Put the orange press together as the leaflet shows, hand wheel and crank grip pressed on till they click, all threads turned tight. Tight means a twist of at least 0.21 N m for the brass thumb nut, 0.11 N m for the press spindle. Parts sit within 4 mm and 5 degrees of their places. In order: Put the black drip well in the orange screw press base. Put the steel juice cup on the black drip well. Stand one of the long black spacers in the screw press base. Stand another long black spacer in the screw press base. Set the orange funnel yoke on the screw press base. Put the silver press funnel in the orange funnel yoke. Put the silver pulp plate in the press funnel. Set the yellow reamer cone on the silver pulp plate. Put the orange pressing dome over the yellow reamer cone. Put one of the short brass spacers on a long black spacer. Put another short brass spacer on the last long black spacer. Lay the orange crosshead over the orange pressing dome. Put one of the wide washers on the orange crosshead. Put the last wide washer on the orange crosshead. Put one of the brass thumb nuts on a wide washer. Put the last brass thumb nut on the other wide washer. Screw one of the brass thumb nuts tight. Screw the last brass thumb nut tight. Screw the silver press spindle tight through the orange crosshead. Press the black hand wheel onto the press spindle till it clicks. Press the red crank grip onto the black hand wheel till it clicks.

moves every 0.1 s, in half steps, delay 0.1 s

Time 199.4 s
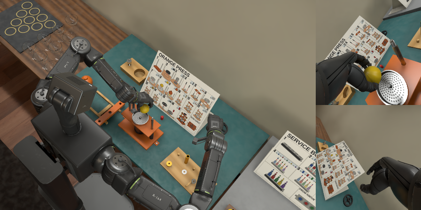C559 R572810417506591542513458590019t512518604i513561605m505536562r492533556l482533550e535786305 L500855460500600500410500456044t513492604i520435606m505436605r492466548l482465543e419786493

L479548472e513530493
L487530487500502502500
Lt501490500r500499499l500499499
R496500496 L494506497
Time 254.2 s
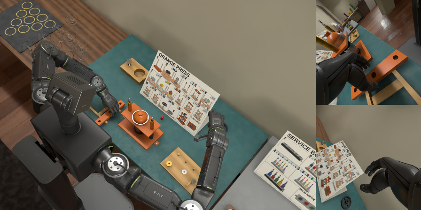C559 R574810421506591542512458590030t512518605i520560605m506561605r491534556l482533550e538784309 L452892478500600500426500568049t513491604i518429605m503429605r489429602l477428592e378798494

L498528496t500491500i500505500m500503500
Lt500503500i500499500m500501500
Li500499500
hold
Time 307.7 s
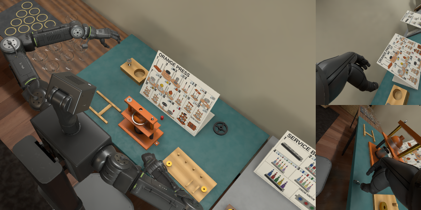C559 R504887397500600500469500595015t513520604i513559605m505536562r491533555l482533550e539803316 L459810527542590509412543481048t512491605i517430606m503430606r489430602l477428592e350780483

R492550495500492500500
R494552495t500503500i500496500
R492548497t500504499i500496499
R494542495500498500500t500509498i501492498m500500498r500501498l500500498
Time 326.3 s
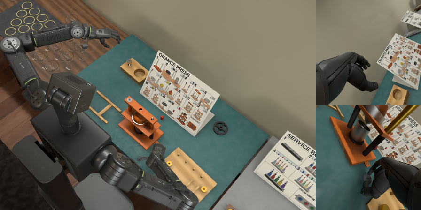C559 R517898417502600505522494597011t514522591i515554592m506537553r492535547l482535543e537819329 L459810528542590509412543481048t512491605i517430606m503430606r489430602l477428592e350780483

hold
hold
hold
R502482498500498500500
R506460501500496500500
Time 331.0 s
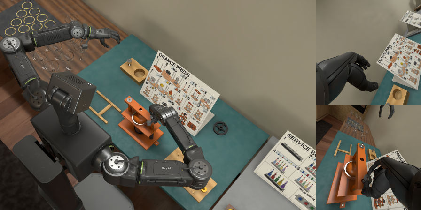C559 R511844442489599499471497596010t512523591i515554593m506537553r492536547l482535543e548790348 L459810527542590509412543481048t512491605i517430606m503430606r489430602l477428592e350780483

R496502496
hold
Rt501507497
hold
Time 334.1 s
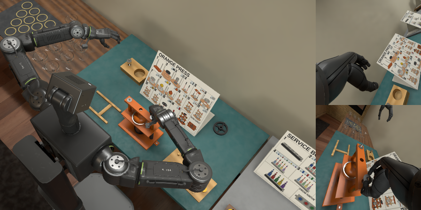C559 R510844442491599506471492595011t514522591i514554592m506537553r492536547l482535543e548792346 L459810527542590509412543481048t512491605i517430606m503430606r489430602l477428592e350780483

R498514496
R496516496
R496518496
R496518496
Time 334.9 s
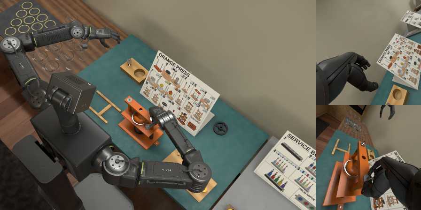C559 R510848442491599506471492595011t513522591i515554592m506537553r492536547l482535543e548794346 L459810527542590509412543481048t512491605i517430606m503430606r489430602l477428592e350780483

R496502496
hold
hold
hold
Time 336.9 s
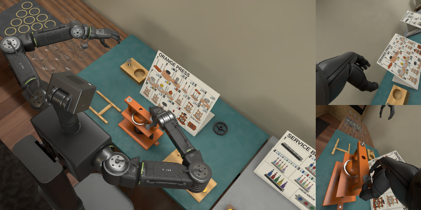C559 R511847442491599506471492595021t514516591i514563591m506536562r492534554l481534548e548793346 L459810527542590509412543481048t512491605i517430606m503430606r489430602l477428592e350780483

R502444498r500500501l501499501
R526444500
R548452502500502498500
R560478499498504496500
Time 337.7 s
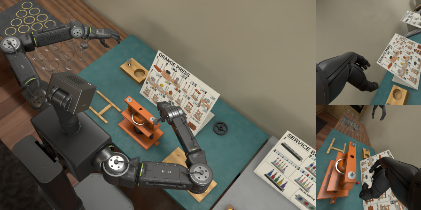C559 R521838442493600505473493596021t514516591i514563591m506536562r492534555l482533550e548789342 L459810527542590509412543481048t512491605i517430606m503430606r489430602l477428592e350780483

hold
hold
hold
hold
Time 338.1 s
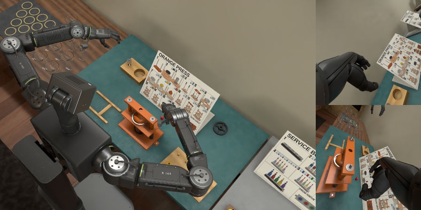C559 R525839441494600504475494597021t514516591i514563591m506536562r492534555l482533550e548789340 L459810527542590509412543481048t512491605i517430606m503430606r489430602l477428592e350780483

hold
Rt500499503i499503505
Rt500492510i498511511
Rt500482513i499520512
Rt499477509i500521507
Rt500483503
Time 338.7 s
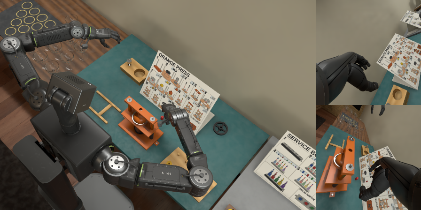C559 R525839441494600504475494597036t514507600i512575602m506536562r492534555l482533550e548789340 L459810527542590509412543481048t512491605i517430606m503430606r489430602l477428592e350780483

Rt499492499i501505499
Rt500497499
hold
hold
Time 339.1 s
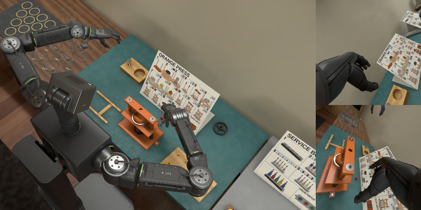C559 R525839441494600504475494597058t513491603i513586605m506536562r492534555l482533550e548789340 L459810527542590509412543481048t512491605i517430606m503430606r489430602l477428592e350780483

hold
Ri500504499
hold
hold
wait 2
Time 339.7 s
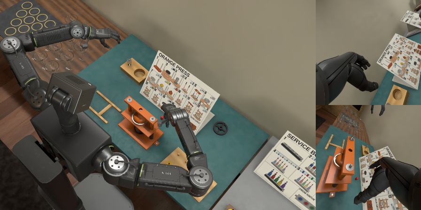C559 R525839441494600504475494597060t513490603i513588604m506536562r492534555l482533550e548789340 L459810527542590509412543481048t512491605i517430606m503430606r489430602l477428592e350780483

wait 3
R505518488t499510501i500494501
R516536477t499516501i500489501
R531564459498502498500t500515501i500488501
R540586446498504498500t500512500i500491499e495528490
R543606434498506496500i500491499e494528482
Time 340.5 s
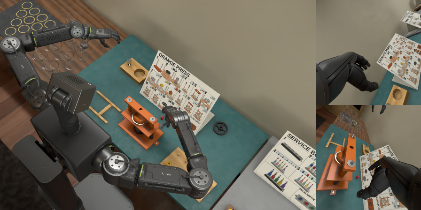C559 R527843438494600504475495597040t513504604i513577606m506536562r492534555l482533550e548791338 L459810528542590509412543481048t512491605i517430606m503430606r489430602l477428592e350780483

R538616424498506496500t500505500i500499500e492532481
R529622417498506496500t500511499i500492500m500500499r500500499l500500499
R524620410496506496500t500501500i500498500m499500500r500500501l500500501
R518618404496506494500t500505500i500491500m500500499r500500499l500501500
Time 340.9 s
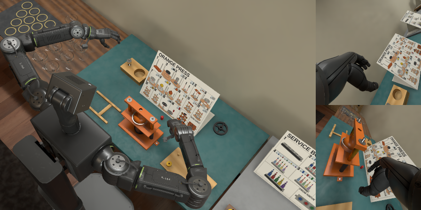C559 R534860429496600503477496597028t513513604i513571605m506536562r492534555l482533550e546794330 L459810527542590509412543481048t512491605i517430606m503430606r489430602l477428592e350780483

R509612399496506494500t500496500i500501500m500500501r500500501l500500501
R495604394496506494500i500501500
R483592395496506496500t500496500
R479580416
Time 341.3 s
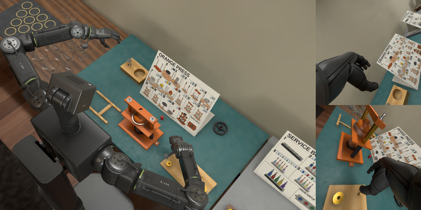C559 R537877414498600501480498598026t513513604i513567605m505536562r492534556l482533550e543798322 L459810527542590509412543481048t512491605i517430606m503430606r489430602l477428592e350780483

R479568442
R483548469498502498500
R489528485
hold
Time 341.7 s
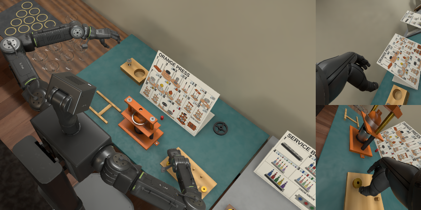C559 R535888404499600500482500598028t513511604i513567605m505536562r492534556l482533550e540800317 L459810527542590509412543481048t512491605i517430606m503430606r489430602l477428592e350780483

R492504497
hold
hold
hold
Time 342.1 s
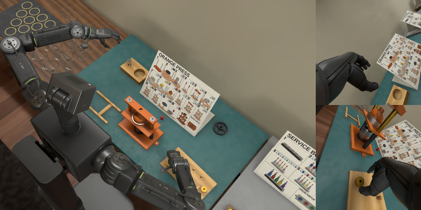C559 R535889403499600500482500598028t513511604i513567605m505536562r492534556l482533550e540800317 L459810527542590509412543481048t512491605i517430606m503430606r489430602l477428592e350780483

hold
hold
R494502501
hold
R494502501
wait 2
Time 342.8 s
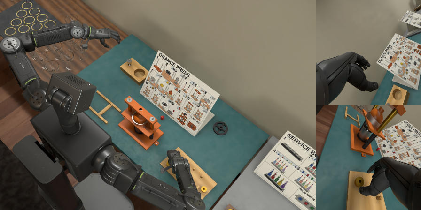C559 R535889403499600500482500598028t513511604i513567605m505536562r492534556l482533550e540800317 L459810527542590509412543481048t512491605i517430606m503430606r489430602l477428592e350780483

R492502499
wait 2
R492514499t500501500i500499500
R490526497
R490536497502502498500
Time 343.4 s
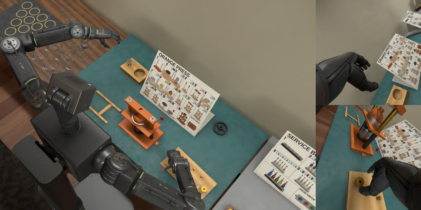C559 R535890403499600500482500598027t513512604i513567605m505536562r492534556l482533550e540801318 L459810527542590509412543481048t512491605i517430606m503430606r489430602l477428592e350780483

R490542497
R490542499
R490538499
R490526497
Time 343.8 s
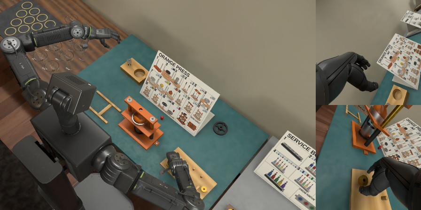C559 R535895404500600500483500599027t513512604i513567605m505536562r492534556l482533550e540804319 L459810527542590509412543481048t512491605i517430606m503430606r489430602l477428592e350780483

R490516497
hold
hold
hold
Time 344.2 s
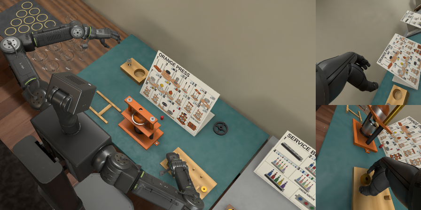C559 R535898403500600500483500599027t513512604i513567605m505536562r492534556l482533550e540806320 L459810527542590509412543481048t512491605i517430606m503430606r489430602l477428592e350780483

hold
Rt500505500i500495500
hold
Ri500495500
Rt500504500i500495500
Ri500495500
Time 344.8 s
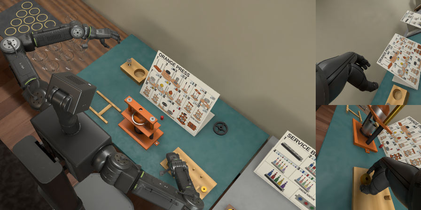C559 R535898403500600500483500599020t513516604i513562605m505536562r492534556l482533550e540806320 L459810527542590509412543481048t512491605i517430606m503430606r489430602l477428592e350780483

Rt500503500i500495500
Rt500504500i500494500
Ri500499500
Ri500495499r500500499l500500499
Rt500507498i501491497m500500498r500500498l500500498
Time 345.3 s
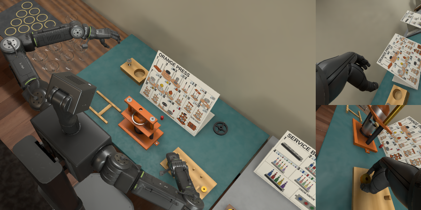C559 R535898403500600500483500599015t513519605i513557606m505536562r492534556l482533550e540806320 L459810527542590509412543481048t512491605i517430606m503430606r489430602l477428592e350780483

Rt501511497i502487496m500500497r500500497l501500498
Rl501500498
Rt501513497m500500497r500500498l501501498
Rm500500497r500500498
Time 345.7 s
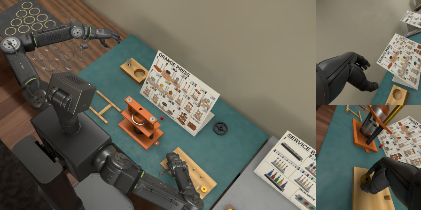C559 R535898403500600500483500599014t513520604i513555605m506536560r492534553l482533548e540806320 L459810527542590509412543481048t512491605i517430606m503430606r489430602l477428592e350780483

Rr500500498l500500498
Rm500500497r500500498l500500498
hold
Rm500500497r500500498l500500498
hold
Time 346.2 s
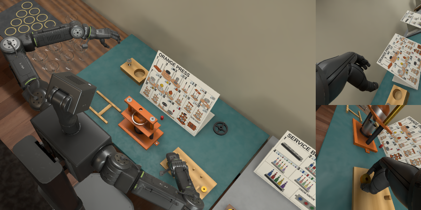C559 R535898403500600500483500599014t512520604i513556605m506536555r492534550l482533545e540806320 L459810527542590509412543481048t512491605i517430606m503430606r489430602l477428592e350780483

R492490499
R492472499m500501499r500501498l500501499
R494446504
R493420517
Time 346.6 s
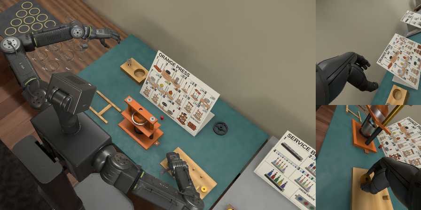C559 R535896403500600500483500599014t512520604i513556605m506537553r492534548l482534544e540805320 L459810527542590509412543481048t512491605i517430606m503430606r489430602l477428592e350780483

R493398533e516468519
R494382549t502513497r499501499l500501499e519470531
R495374559e522472540
R494370565e524474550
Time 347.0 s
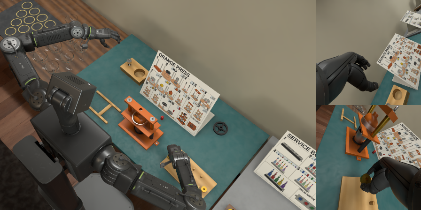C559 R535880409500600501483500599014t513520604i513556605m506537553r492535547l482535543e541799318 L459810527542590509412543481048t512491605i517430606m503430606r489430602l477428592e350779483

R490368567
R484368570
R476368568
R468370569
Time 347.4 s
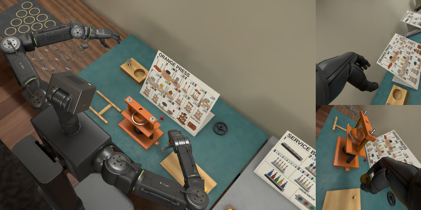C559 R534860420500600500483500599014t513520604i513556605m506537553r491535547l482535542e543794321 L459810527542590509412543481048t512491605i517430606m503430606r489430602l477428592e350779483

R458374572
R444382573e527476606
R430392576e526472614
R414406578e521472627
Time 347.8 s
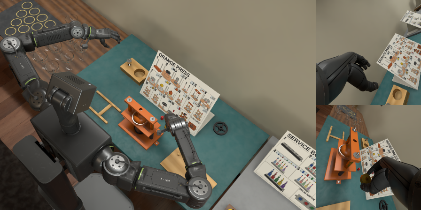C559 R528841431500600500483500599014t513520604i513556605m506537553r491535547l482535542e546790330 L459810527542590509412543481048t512491605i517430606m503430606r489430602l477428592e350779483

R400424579502500500500e512476641
R388442580
R380458581
R377470583
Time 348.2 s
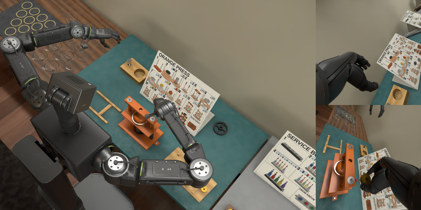C559 R514829443500600501483499599014t513520604i513556605m506537553r491535547l482535542e549786347 L459810527542590509412543481048t512491605i517430606m503430606r489430602l477428592e350779483

R375486585
R375502587e461506656
R381520589502498500500e451516649
R391538586e443528635
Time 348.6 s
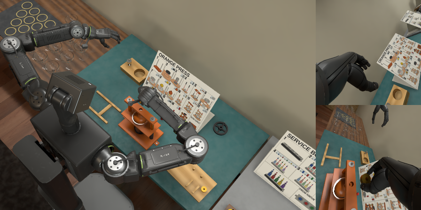C559 R495827457500600501483500599014t513520604i513556605m506537553r491535547l482535542e546784370 L459810528542590509412543481048t512491605i517430606m503430606r489430602l477428592e350779483

R412550570e447538607
R438560548e460542572
R464554523502500502500
hold
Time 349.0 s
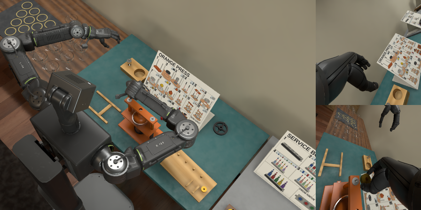C559 R482834468500600501483499598014t513520604i513556605m506537553r491535547l482535542e538787387 L459810528542590509412543481048t512491605i517430606m503430606r489430602l477428592e350779483

R494520499
R498508496502500500500
hold
hold
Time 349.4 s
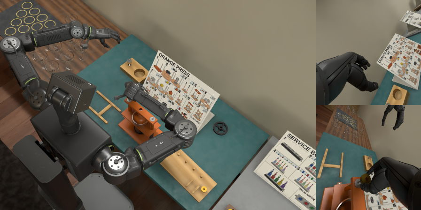C559 R481837469500600502483498598014t513520604i513556605m506537553r491535547l482535542e537790389 L459810527542590509412543481048t512491605i517430606m503430606r489430602l477428592e350779483

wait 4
R497502494
R497502492
R497502490
hold
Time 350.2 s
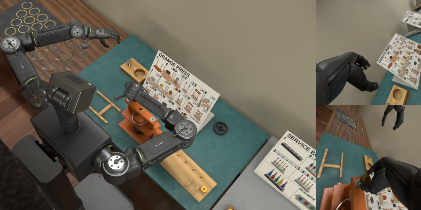C559 R481837469500600502483498598014t513520604i513556605m506537553r491535547l482535542e537790389 L459810528542590509412543481048t512491605i517430606m503430606r489430602l477428592e350779483

hold
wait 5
R497504494
R497506494
R495510492498500500500
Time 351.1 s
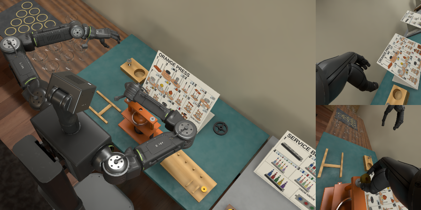C559 R481837469500600502483498598014t513520604i513556605m506537553r491535547l482535542e537790389 L459810528542590509412543481048t512491605i517430606m503430606r489430602l477428592e350779483

R495512492
R495512492
R497510494
R500508496
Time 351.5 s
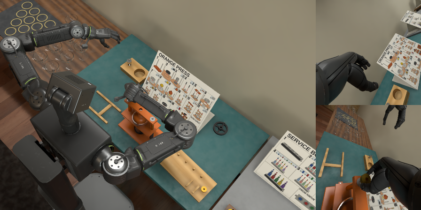C559 R481839468500600501483499599014t513520604i513556605m506537553r491535547l482535542e537791389 L459810528542590509412543481048t512491605i517430606m503430606r489430602l477428592e350779483

R500508498
R500508498
R498508498
R498510496
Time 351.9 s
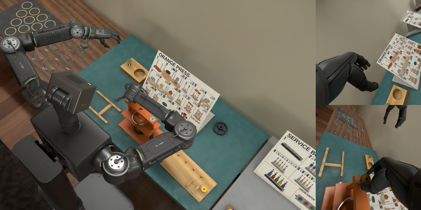C559 R481840469500600501483499599014t513520604i513556605m506537553r491535547l482535542e537792389 L459810528542590509412543481048t512491605i517430606m503430606r489430602l477428592e350779483

R497512494
R497516494
R497518494
R498516496
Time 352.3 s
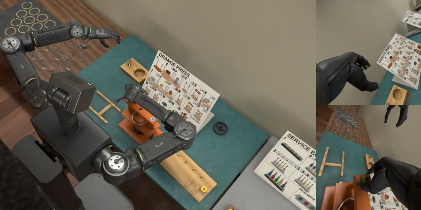C559 R481841469500600501483499599014t513520604i513556605m506537553r491535547l482535542e537793389 L459810528542590509412543481048t512491605i517430606m503430606r489430602l477428592e350779483

hold
hold
hold
hold
Rt501507499i500494499
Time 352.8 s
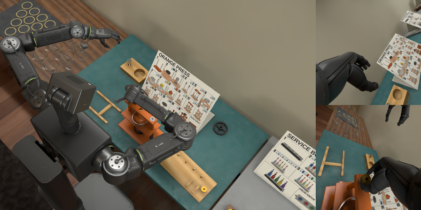C559 R481843469500600501483499599014t513520604i513555605m506537553r491535547l482535542e537794389 L459810527542590509412543481048t512491605i517430606m503430606r489430602l477428592e350779483

R497500494t500501500i500499500
Rt500499500i500501500
Rt500499500i500502500
Rt500498500i500502500
Rt500498500i500502500
Rt500497500i500502500
Rt500499500i500503500m500499503r500499502l500499501
Ri500503500m500500505r500499505l500498504
Rm500500505r500499504l500499503
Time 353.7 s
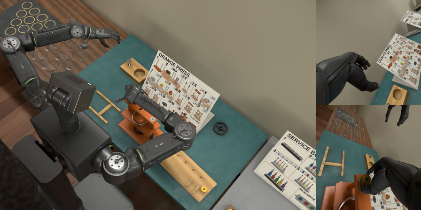C559 R481842469500600501483499599020t512516604i513560605m506537554r491535547l482535543e537794389 L459810528542590509412543481048t512491605i517430606m503430606r489430602l477428592e350779483

R498498496t500499500i500503500m500500505l500500504
R498482496t500495500i500506500m500500504r500500502l501499503
R503462494500504500500m500500503l501499503
R529446481498512500500r500500502l501499502
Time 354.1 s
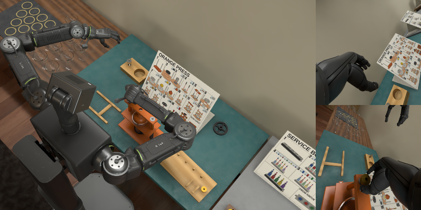C559 R481842469500600501483499599023t512515604i513564605m506537560r491534552l482533547e537794389 L459810528542590509412543481048t512491605i517430606m503430606r489430602l477428592e350779483

R560440469498524500500r500500502e527464460
R592444450498532500500l500500501e535466437
R613458434498534500500m500500501r500500502e541474414
R622478419498530500500e543490392
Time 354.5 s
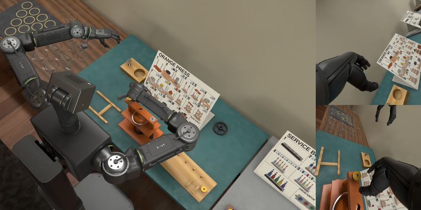C559 R488833466500600501492499600029t512511604i513568605m506537562r491534554l482533549e540788384 L459810528542590509412543481048t512491605i517430606m503430606r489430602l477428592e350779483

R622498407500524498500e540502376
R620512399500518498500e531506371
R617524396498516498500
R615530392498514500500
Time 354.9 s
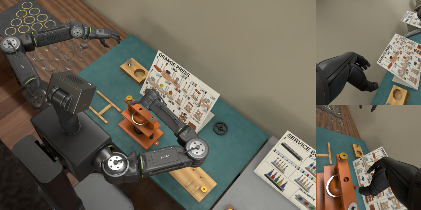C559 R507831454500600501506499600029t512511604i513568605m506537563r491534555l482533550e547786364 L459810527542590509412543481048t512491605i517430606m503430606r489430602l477428592e350779483

R611538390498514500500
R607546386498514500500
R599554385498514500500
R592562384498514500500
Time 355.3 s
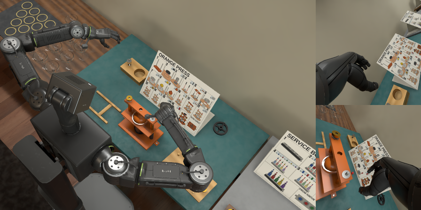C559 R525836438500600501514499599029t512511604i513568605m506537563r491534555l482533550e548788341 L459810527542590509412543481048t512491605i517430606m503430606r489430602l477428592e350780483

R584570382498514498500
R578576383498514498500
R576580383500516498500
R574584383500516500500
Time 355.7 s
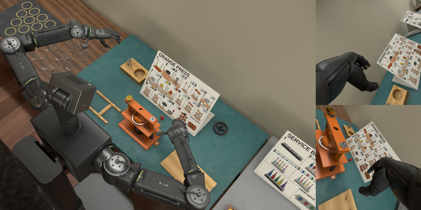C559 R538845421500600501521499598029t512511604i513568605m506537563r491534555l482533550e543790320 L459810527542590509412543481048t512491605i517430606m503430606r489430602l477428592e350780483

R574586383500516500500
R576586385498516500500
R579586387498516500500
R579586389498516500500
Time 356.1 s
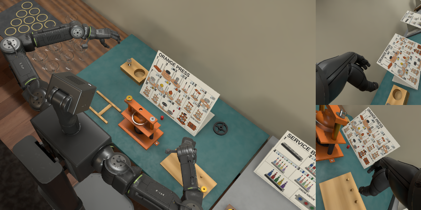C559 R550858404500600501529499596029t512511604i513568605m506537563r491534555l482533550e536789307 L459810527542590509412543481048t512491605i517430606m503430606r489430602l477428592e350780483

R581586391500516498500
R581586393500518498500
R581584393500518498500
R579582397500518498500
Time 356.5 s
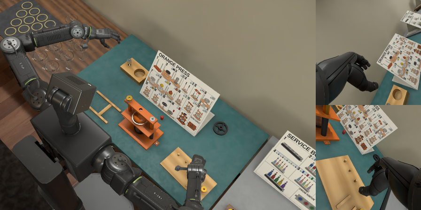C559 R563871388499600500536500593029t512511604i513568605m506537563r491534555l482533550e532788301 L459810527542590509412543481048t512491605i517430606m503430606r489430602l477428592e350780483

R576580403500516498500
R560574423498514498500
R542566446
R523548468e530528546
